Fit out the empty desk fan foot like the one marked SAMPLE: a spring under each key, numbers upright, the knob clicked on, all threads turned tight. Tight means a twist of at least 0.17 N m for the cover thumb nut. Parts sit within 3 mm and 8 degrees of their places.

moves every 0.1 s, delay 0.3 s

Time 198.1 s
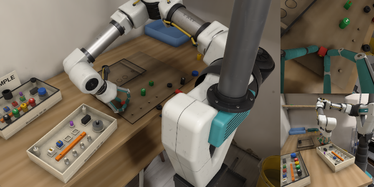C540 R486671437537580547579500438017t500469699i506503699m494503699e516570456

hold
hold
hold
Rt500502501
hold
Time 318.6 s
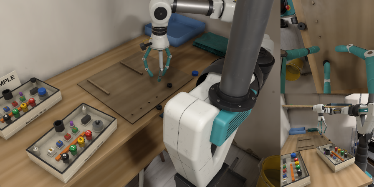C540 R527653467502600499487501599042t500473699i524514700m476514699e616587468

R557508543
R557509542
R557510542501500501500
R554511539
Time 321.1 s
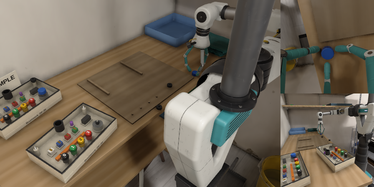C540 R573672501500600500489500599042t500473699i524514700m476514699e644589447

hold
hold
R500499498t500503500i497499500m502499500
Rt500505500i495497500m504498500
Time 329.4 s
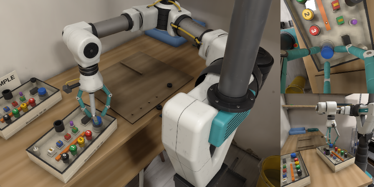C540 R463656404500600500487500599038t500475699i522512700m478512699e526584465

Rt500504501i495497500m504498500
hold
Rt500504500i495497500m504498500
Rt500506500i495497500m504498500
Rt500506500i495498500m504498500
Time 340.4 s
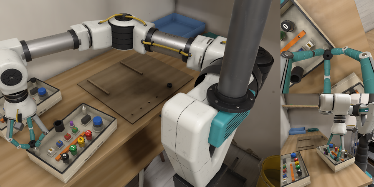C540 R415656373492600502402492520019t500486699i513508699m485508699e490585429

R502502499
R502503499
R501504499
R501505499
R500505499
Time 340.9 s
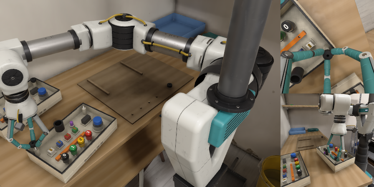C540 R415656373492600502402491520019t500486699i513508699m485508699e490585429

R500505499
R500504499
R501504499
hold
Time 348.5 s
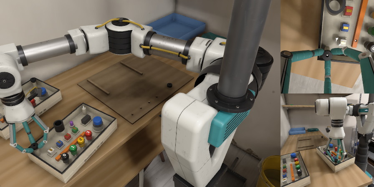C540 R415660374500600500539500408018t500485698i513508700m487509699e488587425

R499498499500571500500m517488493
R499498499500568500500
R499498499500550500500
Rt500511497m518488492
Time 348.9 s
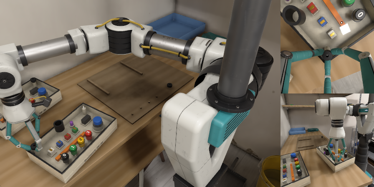C540 R415660374500600500464500407018t500485698i513508700m487509699e488587426

hold
hold
hold
hold
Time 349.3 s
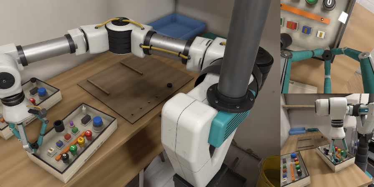C540 R415660374500600500428500431018t500485699i513508700m487508699e488587425

R500499500501499500500t500506499i490497497m509494497
R500501500501494500500t500501500i500500501m500500501
R500501500501475500500t500499500i501501500m499500500
R500501500500453500500t500498500i501501500m499501500
R500501499500436500500t500498499i501501499m498501499
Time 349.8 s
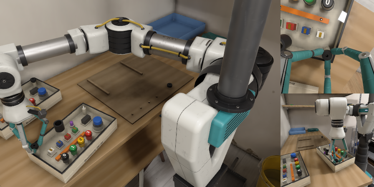C540 R415660374500600500428500430019t500484699i514508700m487509700e488586425

R500500499500428500500t500497499i502501499
R501499498500426500500t500499500m498501500
R501499499500425500500m499501500
R501499499500425500500i502500500m498501500
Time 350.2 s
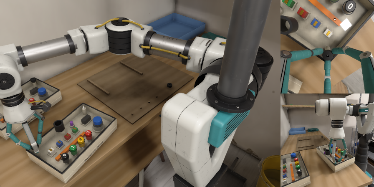C540 R415660374500600500478500402025t500481698i516510700m485510699e488587425

R500499499500424500500t500499500
R500499499500424500500
R500499499500424500500
R501500499500424500500
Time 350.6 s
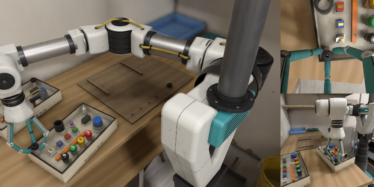C540 R415660374500600500557500418028t500481699i518510699m483511699e488587426

R501499499500425500500t500499501
R501499499500425500500
R500499499500425500500
R500499499500424500500
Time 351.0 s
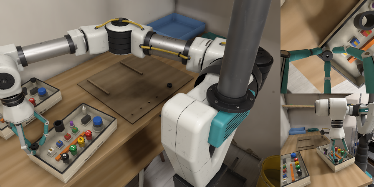C540 R415660374500600500599500487029t500480699i518510699m482511699e488587425

R500499499500424500500
R501499499500424500500
R501499499500424500500
R501499499500424500500
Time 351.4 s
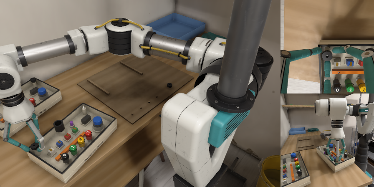C540 R415660374500600500577500564029t500479700i518510699m482511699e488587425

R500499499500425500500
R500499499500425500500
R500499499500425500500
R501499499500424500500
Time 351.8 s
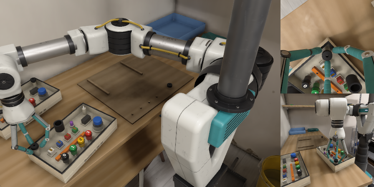C540 R415660374500600500504500600029t500479700i518510699m482511699e488587425

R501500499500424500500
R501500499500424500500
R501500499500425500500
R500499499500425500500
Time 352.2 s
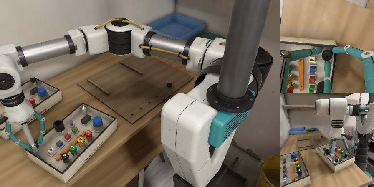C540 R415660374500600500429500571029t500479700i518510699m482511699e488587425

R500499499500428500500
R500499499500447500500
hold
hold
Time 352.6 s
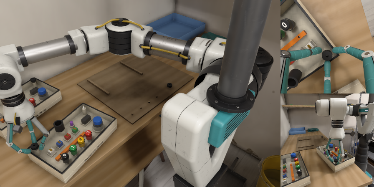C540 R415660374500600500400500497029t500479700i518510699m482511699e488587426

hold
hold
hold
R501499499t500506500i496498500m504497500
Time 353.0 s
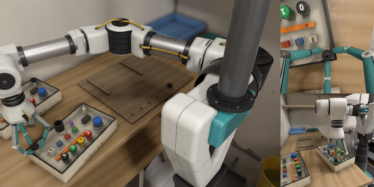C540 R415660374500600500404500471029t500479700i518510699m482511699e488587426

R501498499
R501498499500501500500t500506500i496498500
R501497499500502500500t500500499i496498500m504498500
R501497499500504500500i496498500m500499500
R501497499500510500500t500506498i496498498m504497498
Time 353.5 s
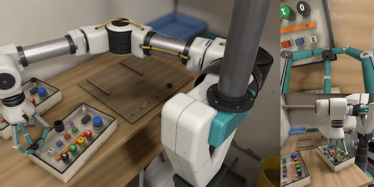C540 R415660374500600500404500471022t500483700i515508699m485509700e488587426

R501498499501528500500t500512497i490495496m510494496
R501498500501548500500t500513497i489493495m513493495
R501498499500564500500t500511497i488493495
R500498499500571500500i487493495
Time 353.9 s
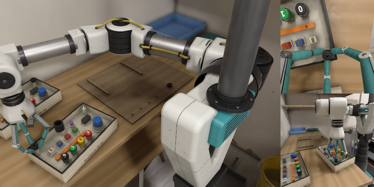C540 R415660374500600500402500481019t500484699i514508699m486508699e488587426

R500498499500574500500
R500498499500575500500m510493496e499504499
R500498499500575500500
R500498499500575500500t500512496i485492494m512492495
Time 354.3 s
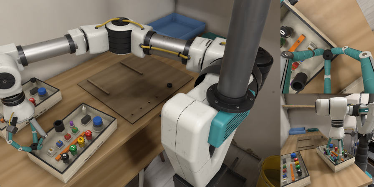C540 R415660374500600500414500551018t500485699i514508699m487508699e488587425

R500498500500575500500
R500498500501575500500m513492495
R500498500501575501500t500514496i483491493m515491494
R501498500501575500500t500514495i482490492m516491493
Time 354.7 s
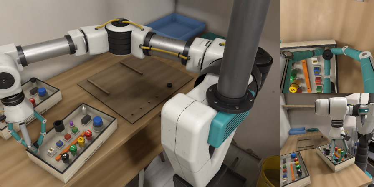C540 R415660374501600500479500598018t500485699i514508699m487508699e488588425

R501498500501575501500
R501498500500575500500
R501498500500575500500
R501498500500575500500
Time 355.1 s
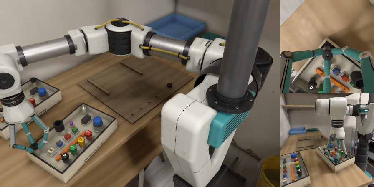C540 R415660374500600500557500582018t500485699i514508699m487507699e488587425

R501498500500575500500
R501497500501575500500
R502497500501575500500
R502497500500575500500
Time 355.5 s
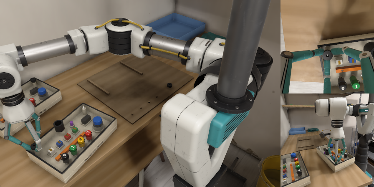C540 R415660374500600499599500514018t500485699i514508699m487507699e488587426

R502498500500575500500
R502497500500575500500
R502497499500575500500
R502497499500575500500
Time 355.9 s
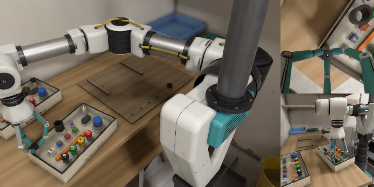C540 R415660374500600500577500437018t500486699i513508699m487508699e488587426

R502497499500575500500e500503499
R502497499500575500500t500513496i483489493m517491493
R501497498500575500500
R501497499500571500500
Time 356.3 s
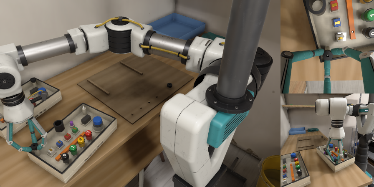C540 R415660374500600500506500400018t500486699i513508699m487508699e488586426

R501497499500552500500
R501497499500530500500
hold
hold
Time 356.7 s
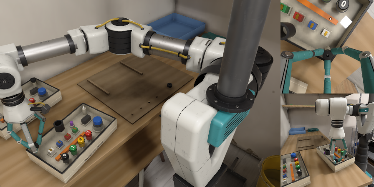C540 R415660374500600500435500424018t500485699i514508699m487508699e488587426

hold
hold
R501499499500499500500t500507498i490495496m508496497
R501500499500494500500t500501500i499500500m500500501
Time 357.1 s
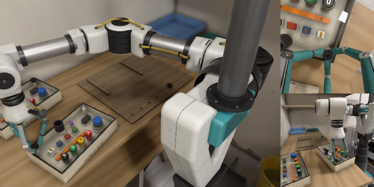C540 R415660374500600500428500431018t500485699i514508699m487508699e488587426

R501500499500475500500t500499500i501500500m499500500
R501500499500453500500t500498500i502500500m499501500
R501500499500436500500t500498499i502500499m499501499
R501500499500428500500t500497500i502501500m499502500
R501500499500426500500i502501500m498501500
R500499499500425500500t500498500m499501500
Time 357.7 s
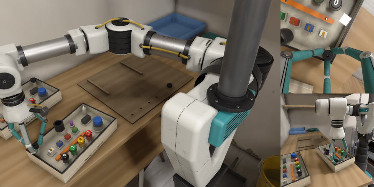C540 R415660374500600500451500413023t500483699i516509699m484509700e488587426

R500499499500425500500i501501500m499501500
R500499499500424500500t500499500m499500500
R501499499500424500500m499500500
R501499499500424500500
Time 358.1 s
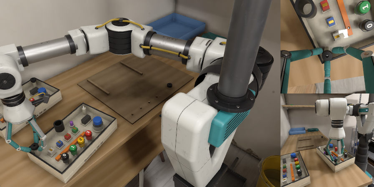C540 R415660374500600500529500404027t500480699i518510699m483510699e488587426

R501499499500425500500
R500499499500425500500
R500499499500425500500
R500499499500424500500
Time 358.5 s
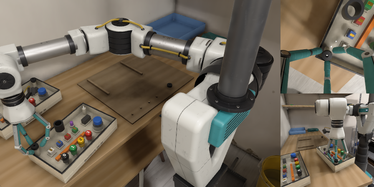C540 R415660374500600500591500457028t500480699i518510699m482510699e488587426

R501499499500424500500
R501499499500424500500
R501499499500425500500
R500499499500425500500
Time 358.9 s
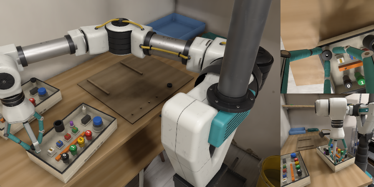C540 R415660374501600500593500538028t500480699i518510699m482510699e488587425

R500499499500425500500
R500499499499424500500
R501499499499424500500
R501499499500424500500
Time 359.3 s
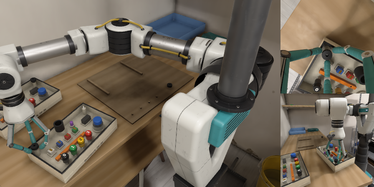C540 R415660374500600500535500594028t500480699i518510699m482510699e488587425

R501500499500424500500
R500499499500424500500
R500499499500425500500
R501499499500425500500
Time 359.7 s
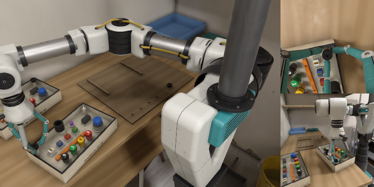C540 R415660374500600500454500589028t500480699i518510699m482510699e488587425

R501499499500425500500
R501499499500428500500
R500499499500447500500
hold
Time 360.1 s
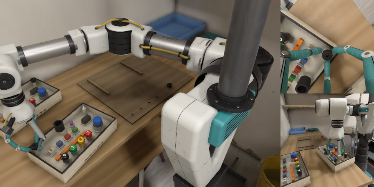C540 R415660374500600500404500526028t500480699i518510699m482510699e488587426

R501499499500488500500
R501499499
hold
hold
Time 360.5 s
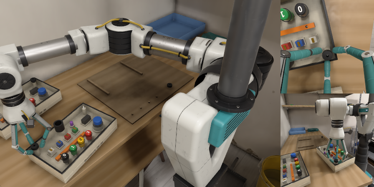C540 R415660374500600500404500472028t500480699i518510699m482510699e488587426

Rt500504500i496498500m504498500
R500499499500501500500
Rt500505500i496498500m504498500
R500499499500502500500t500504500i500501500m500499500
R500498500501504500500t500501500i499500500m501499500
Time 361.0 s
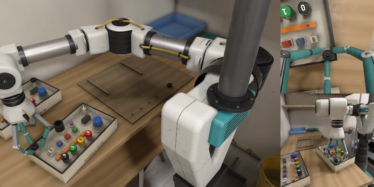C540 R415660374500600500405500470024t500482699i516509699m484509699e488587426

R500498500501510500500t500505498i492496497m508495497
R500498499501528500500t500510496i486492495m514492495
R500499499500549500500t500512496i485491494m515491494
R501498499500564500500i485492494
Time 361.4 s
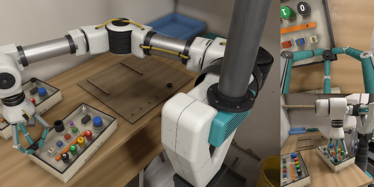C540 R415660374500600500404500473022t500484700i516509700m485509700e488587425

R501498499500572500500t500511496i484492494
R500498499500574500500m514490494
R500498499500575501500t500512496
R500498499500575501500i483492494
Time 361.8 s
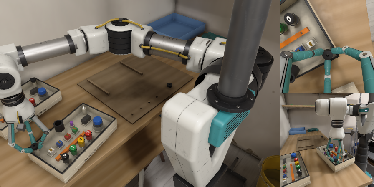C540 R415660374500600500403500523018t500485699i514508699m487508699e488587425

R500498499500575501500m515490494e500504501
R500498499500575500500t500513496
R500498499500575500500
R500498500500575500500
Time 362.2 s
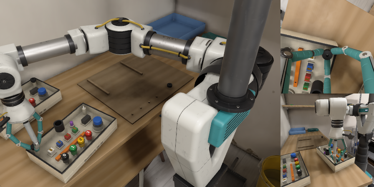C540 R415660374500600500450500587018t500485699i514508699m487508699e488587426

R500498499500575500500
R500498500500575500500
R500498500500575500500
R501498500501575500500
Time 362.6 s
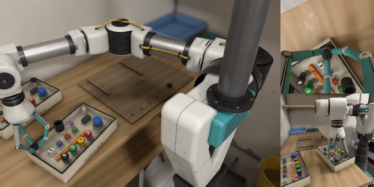C540 R415660374500600500530500596018t500485699i513508699m487508699e488588426

R501498500501575500500i486491494m516489493
R501498500501575500500
R500498500500575500500
R500498500500575500500
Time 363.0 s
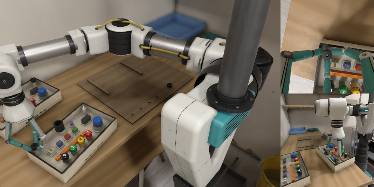C540 R415660374500600499590500543018t500485699i512508699m487508699e488587426

R501498500500575500500
R501498500500575500500
R501498500501575500500
R501498500500575500500
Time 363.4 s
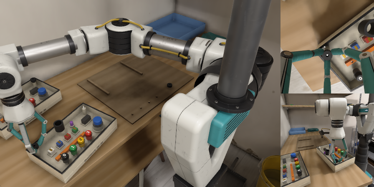C540 R415660374500600499593500464018t500485699i513508699m487508699e488587426

R501498500500575500500
R501498500500575500500i486490494
R501498500500575500500
R501498499500575500500
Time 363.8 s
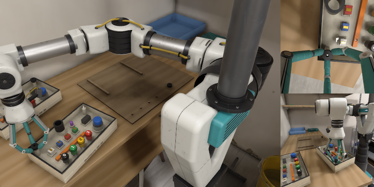C540 R415660374500600500537500407018t500485699i513508699m487508699e488587426

R501498499500572500500
R501498499500553500500i483491494
hold
hold
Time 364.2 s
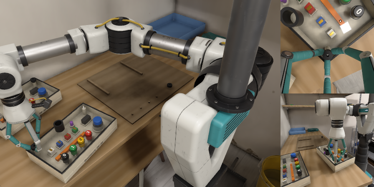C540 R415660374499600500457500410018t500486699i515508699m487508699e488586426

hold
hold
hold
R501499499500499500500t500506498i491495497m508494497
